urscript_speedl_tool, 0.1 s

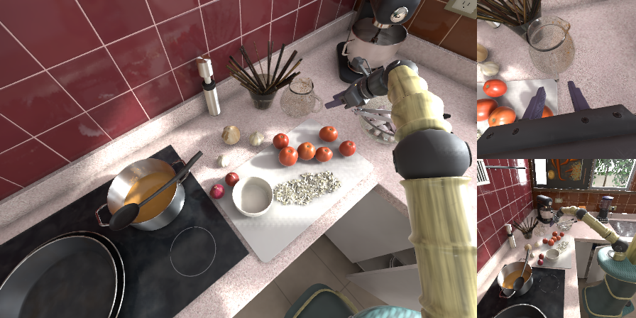R 306 574 580, -44 79 42, 69 0 72, 44. Camera 1602, -5 85 52, 100 6 0

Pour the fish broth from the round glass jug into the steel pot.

speedl(in_tool([0.018, 0.005, -0.048, 0.02, 0.20, 0.01]), a=5)
rq_move(153)
